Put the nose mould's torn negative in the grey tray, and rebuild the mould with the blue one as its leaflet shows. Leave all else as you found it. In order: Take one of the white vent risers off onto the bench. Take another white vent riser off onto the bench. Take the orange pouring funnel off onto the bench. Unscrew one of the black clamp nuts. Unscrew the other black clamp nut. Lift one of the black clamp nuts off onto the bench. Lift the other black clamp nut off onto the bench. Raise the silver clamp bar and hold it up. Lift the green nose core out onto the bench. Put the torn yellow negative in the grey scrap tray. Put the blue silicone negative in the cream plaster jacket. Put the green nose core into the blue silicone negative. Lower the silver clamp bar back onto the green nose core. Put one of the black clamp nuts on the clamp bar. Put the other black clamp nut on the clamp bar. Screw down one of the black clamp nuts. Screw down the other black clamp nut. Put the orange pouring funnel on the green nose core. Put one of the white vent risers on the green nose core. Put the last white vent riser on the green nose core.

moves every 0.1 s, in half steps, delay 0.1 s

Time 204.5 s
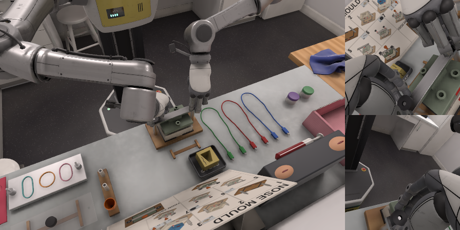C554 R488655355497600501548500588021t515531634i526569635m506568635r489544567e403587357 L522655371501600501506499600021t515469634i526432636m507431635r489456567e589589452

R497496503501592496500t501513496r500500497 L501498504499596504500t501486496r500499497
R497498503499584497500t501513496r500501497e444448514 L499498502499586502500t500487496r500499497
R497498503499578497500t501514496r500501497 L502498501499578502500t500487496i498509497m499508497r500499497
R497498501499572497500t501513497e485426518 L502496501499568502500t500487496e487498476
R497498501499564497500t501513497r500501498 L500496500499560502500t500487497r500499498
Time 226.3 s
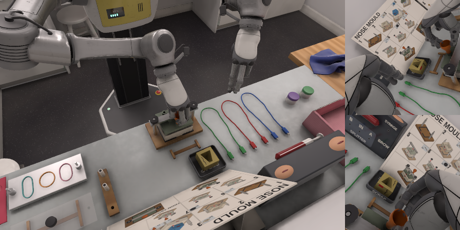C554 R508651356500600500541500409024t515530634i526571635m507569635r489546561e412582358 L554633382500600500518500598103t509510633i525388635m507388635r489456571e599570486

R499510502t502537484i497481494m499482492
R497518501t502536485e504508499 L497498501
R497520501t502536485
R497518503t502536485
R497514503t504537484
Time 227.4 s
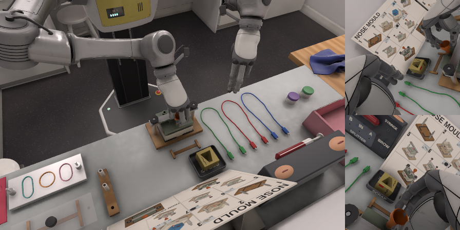C554 R508652356500600500541500409023t515531634i526571635m507569635r489546560e412582358 L553633383500600500518500598103t509510633i525388635m507388635r489456571e599570486

R499504502t504537484
R499496502t504537484
R499492504t504537484
Rt504537484m499481492
Rt504534486i498483494m499483492
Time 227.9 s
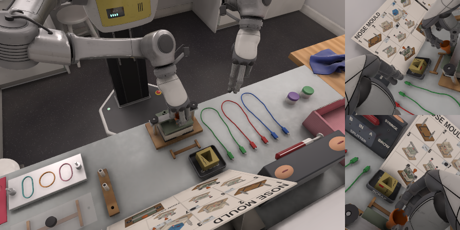C554 R508652356500600500541500409023t515531634i526571635m507569635r489546560e412581358 L554633382500600500518500598103t509510633i525388635m507388635r489456571e599570486

Rt504535485i498482494m499482492
Rt504537484i497481494m498481492
R497496501t502520494i498491497m499490496
R497498501t500499500i499500500m501500500
R497500501i500501500m501501500
Ri500501500m501501500
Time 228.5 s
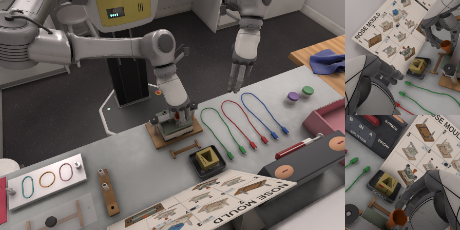C554 R508651356500600500541500409026t515529634i526572635m507570635r489546560e412581358 L554632382500600500518500598103t509510633i525388635m507388635r489456571e599570486

Rt500500499i500501500
Ri500501500m500501500
Rt499496500i500505500m500505500r500500501
Rt499492500i499509500m500510499r500498505
R497488501i499507500m500510499r500497507
R497468501t499496500i500503500m500505500r500497507
R481456487i500499500m500500501r500499506
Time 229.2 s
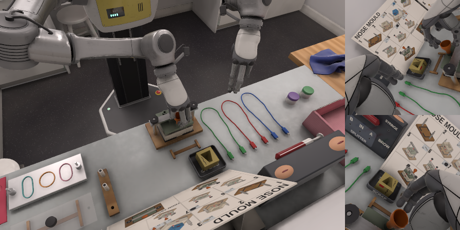C554 R508651356500600500541500409042t514522634i525581635m507580635r489544564e412581358 L554633382500600500518500598103t509510633i525388635m507388635r489456571e599570486

R456458463t500501501r500500504e449468500
R433470444
R420490432
R417506429t500503500i500497500m500496500r500500501
R418510427t501505500i500493500m500494500
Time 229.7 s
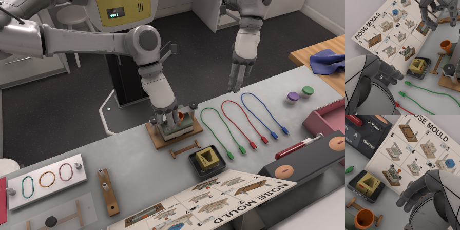C554 R496643345500600500541500409042t514522634i526580635m507580636r489543570e397575358 L554632383500600500518500598103t509510633i525388635m507388635r489456571e599570486

R418512427t501505500i500495500m500494500e420504509
R417512429t501505500i500495500m500494500e428502512
R417510429t501505500i500495500m500495500e433504514
R415510428t501505500i500496500e437508515
R417514429t501509498i500496499m499495498r500500499e443508515
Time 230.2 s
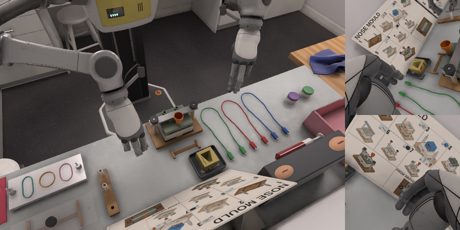C554 R477646328500600500541500409029t515528634i526573635m507572636r489543571e376577361 L554632382500600500518500598103t509510633i525388635m507388635r489456571e599570486

R417516429t500501500i500499500m500499500r500501500e452510514
R425532436t500499500r500500501e462516512
R435554444r500500501
R455570460m500501500
R475578480
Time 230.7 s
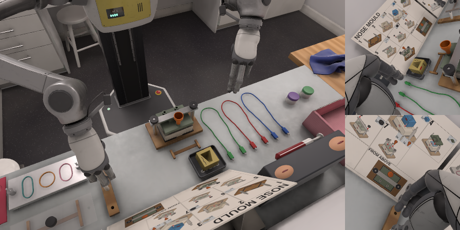C554 R456653309500600500541500409021t516532634i526569635m507569636r489544572e364580365 L553633382500600500518500598103t509510633i525388635m507388635r489456571e599570486

R491572495
R499556502
R500534504
hold
R499500502
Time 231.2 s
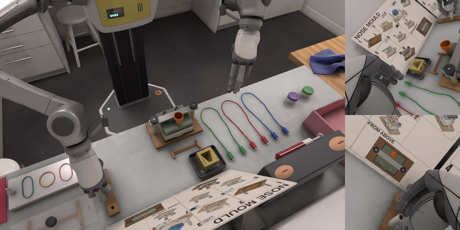C554 R451671305500600500541500409022t515531634i526569635m507570635r489543572e364591364 L553633382500600500518500598103t509510633i525388635m507388635r489456571e599570486

hold
hold
R499498502500498500500t500503500i500496500m500496500
Rt501505500i500495500m500495500
R499498502i500495500m500495500
Rt501504500i500495500m500494500
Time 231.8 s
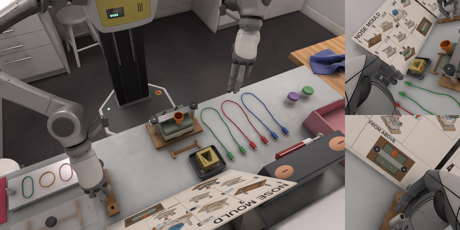C554 R451671305500600500542500409017t516534634i526566636m507567636r489543572e364591364 L553633382500600500518500598103t509510633i525388635m507388635r489456571e599570486

Rt501504500i500495500m500495500
Ri500494500m500494500
Rt501504501i500494500m500494500
Rt500499500i500500499m500494500
Rt501505498i499498498m500498498r500500499
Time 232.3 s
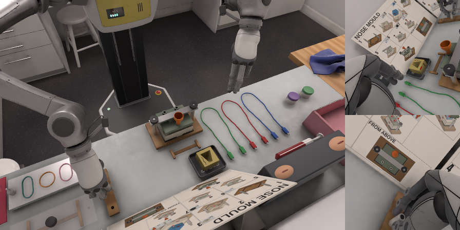C554 R452671305500600500542500409006t516537635i526560636m507559636r489543572e364591364 L553632382500600500518500598103t509510633i525388635m507388635r489456571e599570486

Rt501511496i499496498m499498497r500500497
R499498502t501511496i499496499
R499484502t501509497r500500497
R499468502t500508498i499495498m500497499r500500497e504476500
R500452504t500507498i499494498r500500497
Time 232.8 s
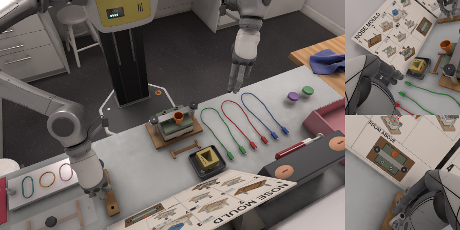C554 R452671305500600500542500409004t517539634i526560636m506559635r489543569e363590364 L553633382500600500518500598103t509510633i525388635m507388635r489456571e599570486

R502438505t500508498r500500497
R510422514
R518412526t500509497r500501497
R535420545t500509497i498494498m500496498r500501497
R548438560t501511497i498493498e527464495
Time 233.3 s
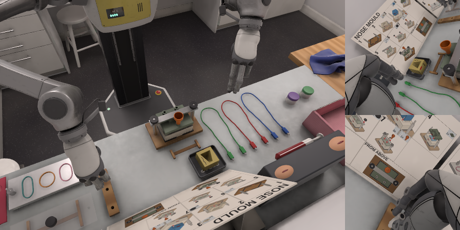C554 R454653308500600500542500409004t517539634i526560635m507559635r489544564e362580365 L553633382500600500518500598103t509510633i525388635m507388635r489456571e599570486

R559462573t501511497r500501498
R564480581t500511496
R566488582t500511496i498493497r500501498
R564490581t500511496r500501499
R564490581t500511497e561494484
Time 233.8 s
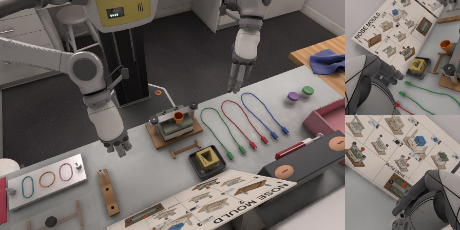C554 R467644324500600500541500409003t517540634i526560636m507558635r489545561e370575363 L554633382500600500518500598103t509510633i525388635m507388635r489456571e599570486

R564490581t500511496e569492485
R566490582t500511496e573492486
R563490583t500511496e574494489
R564490581t500511496e580496491
R564490581t500511497e583494494
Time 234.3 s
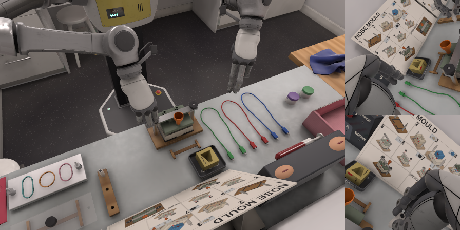C554 R487642347500600500541500409003t517539634i526560635m507558635r489546560e388573360 L554633382500600500518500598103t509510633i525388635m507388635r489456571e599570486

R564490581t500511497
R562496580t500511497
R557512572t500511496
R546530560t500511496
R526538535t500511496e548524503
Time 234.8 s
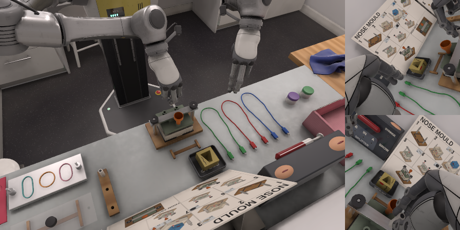C554 R504641368500600500542500409004t517539634i526560635m507558635r489546560e410573359 L554633383500600500518500598103t509510633i525388635m507388635r489456571e599570486

R506536513t500511496
R497520503t500511497
Rt500511497
Rt500511497
Rt500511496
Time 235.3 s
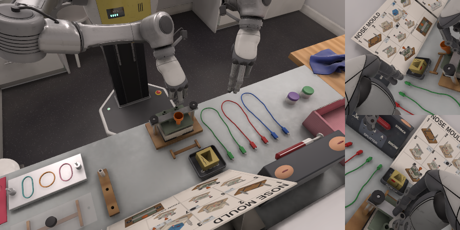C554 R507648372500600500542500409004t517539634i526560635m507558635r489546560e417578359 L553633382500600500518500598103t509510633i525388635m507388635r489456571e599570486

R497500501t500511496
R495504502496500492500t500511496
R492506504494500487500t499511496
R492506504495500490500t499511497
R496504500t499511497
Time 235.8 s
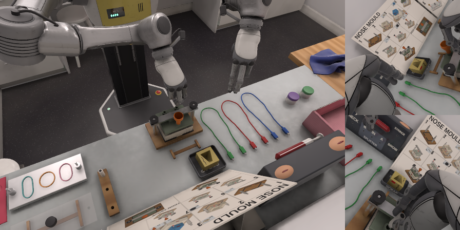C554 R507649373505600498542496409003t517540634i526560635m507558635r489546560e415580359 L554633382500600500518500598103t509510633i525388635m507388635r489456571e599570486

Rt499511497
Rt499511496
Rt499511496
Rt499511496
Rt499511496
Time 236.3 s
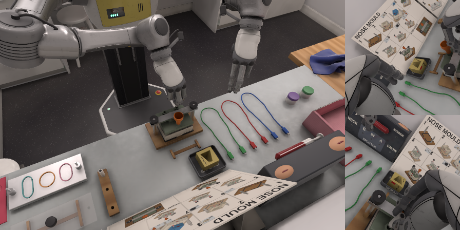C554 R507650373506600497541495409003t517539634i526560635m507558635r489546560e415581359 L554633382500600500518500598103t509510633i525388635m507388635r489456571e599570486

Rt499511497
Rt499511497
R496498501t499511497
Rt499511496
Rt499511496
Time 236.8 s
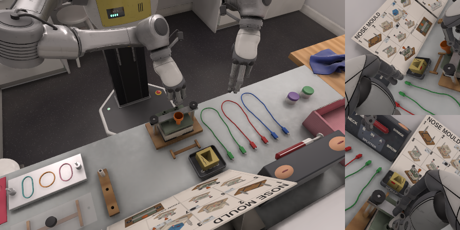C554 R507650373506600497541495409004t517539634i526560635m507558635r489546560e415581359 L554633382500600500518500598103t509510633i525388635m507388635r489456571e599570486

Rt499511496
Rt499511497m500497499
R497500501t499511497
R497504501t499511497
R499506504t499511496
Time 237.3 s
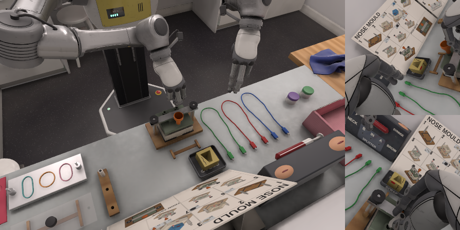C554 R507650373506600497541495409004t517540634i526560635m507559635r489546560e414581359 L554633382500600500518500598103t509510633i525388635m507388635r489456571e599570486

R499508504t499511496i498492497
R497510501t499511496
R497516501t498511496
R497514501t498511496
R497506501t498511496
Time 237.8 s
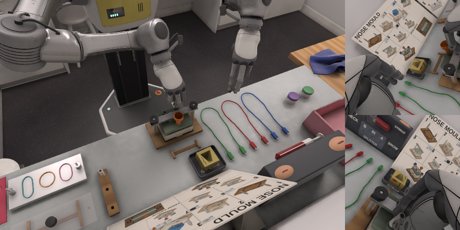C554 R507654373506600497541495409004t517540634i526560635m507559635r489546560e415583358 L554633382500600500518500598103t509510633i525388635m507388635r489456571e599570486

Rt498511496
Rt498511496
Rt498511496
Rt499516494i498490496m499494497
R497502501t499518493i497489495m499493496
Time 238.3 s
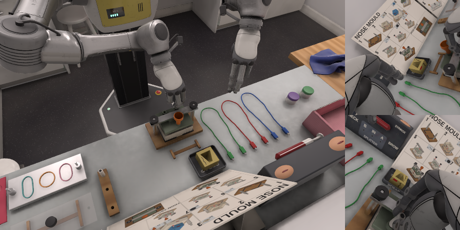C554 R507654373506600497541495409003t517540634i526560635m507559635r489546560e415584358 L554633382500600500518500598103t509510633i525388635m507388635r489456571e599570486

R497504501t499519493
R497506501t499519493i497489496
R497510501t499518493
R497518501t499518493i498488496m500494498
R497522501t499518494
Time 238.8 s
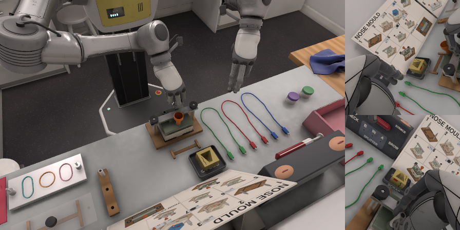C554 R507655373507600497541494409002t517540633i525560635m506558634r489546560e415585358 L554632383500600500518500598103t509510633i525388635m507388635r489456571e599570486

Rt498517494
R496514499t501517494i497489496m500492496
R496510499t501517494
R496506499t501517494e500498500
Rt501517494
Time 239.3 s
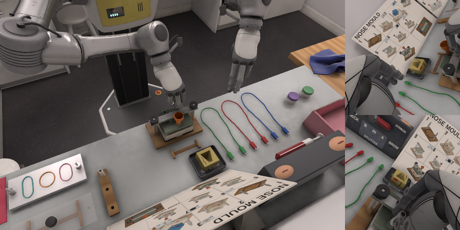C554 R507655373507600497541494409001t517542633i526560636m506557634r489546560e415586358 L554633383500600500518500598103t509510633i525388635m507388635r489456571e599570486

Rt501517494
Rt501517493
Rt501517494
R497504501t501517494
R497496501t501517494
R498494499t501517494
R498494499t501517494
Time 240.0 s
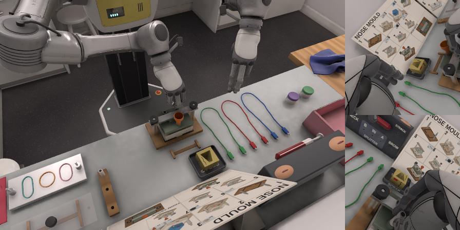C554 R507655373506600497541495409001t517542633i527561636m506557635r489546560e415584358 L554633382500600500518500598103t509510633i525388635m507388635r489456571e599570486

Rt501511496i497491496m500495497
Rt501512496
R497496501t501514495i497489496m500493497
Rt501507497i499494498m500497498
R497500501t500501500i500499500m500499500
Rt500499500i500501500m500501500
hold
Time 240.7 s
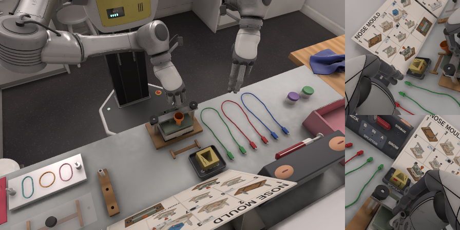C554 R507655373506600497541495409003t517540634i527561636m507558635r489546560e415584358 L554632382500600500518500598103t509510633i525388635m507388635r489456571e599570486

Rt500499500i500501500m500501500
Ri500501500m500502500
Rt499496500i499505500m500506500
Rt498491500i500509499m500513500r500498505
R497488501t499491500i499507499r500497507
R497470501t499495500i499503499m500506500r500497507
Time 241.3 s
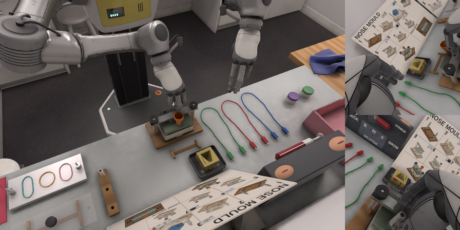C554 R507654373506600497541495409019t516533634i526569636m506567635r489545563e415584358 L554633382500600500518500598103t509510633i525388635m507388635r489456571e599570486

R486452493t500500501i499500500r500499506
R467442473i500499500m500499500e455456501
R447452453t500501500r500501503e428460499
R431476438501500503500
R421498431
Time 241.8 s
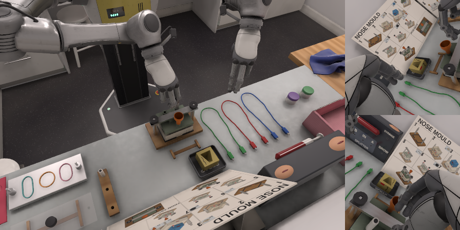C554 R499643366506600497541495409022t515532634i526570635m506570635r489543571e406576358 L554633383500600500518500598103t509510633i525388635m507388635r489456571e599570486

R420506428501500503500
R420510428501500503500e411502510
R422510429501502503500e416498514
R422510429501502503500e419500517
R419510430501500503500e422502520
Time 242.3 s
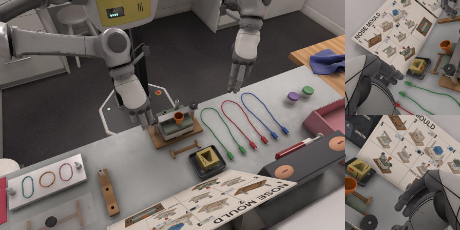C554 R481645348504600498541497409022t515531634i526570635m506570635r489544571e381576360 L554633382500600500518500598103t509510633i525388635m507388635r489456571e599570486

R420508428501500503500e430502521
R420508428e439502522
R421512431499500502500e445502522
R423516431499500502500
R430532436501500503500
